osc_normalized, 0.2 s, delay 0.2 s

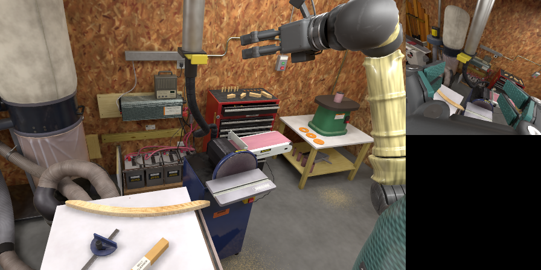R 597 -142 901, 63 -70 -34, -73 -68 5, 112. Camera 623 496 1008, 13 -85 -51, -98 -20 7

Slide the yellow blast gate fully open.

[0.261, -0.086, -0.093, 0.163, 0.099, -0.124, -1.00]
